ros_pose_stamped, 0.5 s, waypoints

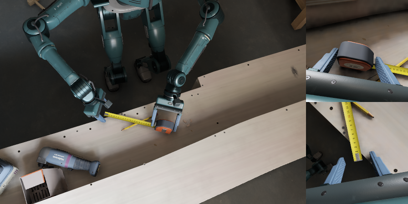R 537 -330 15, 21 34 -92, 84 -54 0, 58. L 674 -117 33, 65 -41 -64, -53 -85 0, 86. Camera 998 -440 1241, -33 24 -91, 35 93 12
right_pose: {position: {x: 0.5366, y: -0.3299, z: 0.0151}, orientation: {x: -0.859, y: -0.470, z: -0.178, w: 0.100}}
right_gripper: {position: 0.0582}
left_pose: {position: {x: 0.6740, y: -0.1166, z: 0.0325}, orientation: {x: 0.870, y: -0.251, z: 0.408, w: 0.116}}
left_gripper: {position: 0.0855}

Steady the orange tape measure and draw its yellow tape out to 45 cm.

right_pose: {position: {x: 0.5366, y: -0.3299, z: 0.0152}, orientation: {x: -0.859, y: -0.470, z: -0.178, w: 0.100}}
right_gripper: {position: 0.0449}
left_pose: {position: {x: 0.6734, y: -0.1173, z: 0.0336}, orientation: {x: 0.869, y: -0.255, z: 0.407, w: 0.118}}
left_gripper: {position: 0.0750}
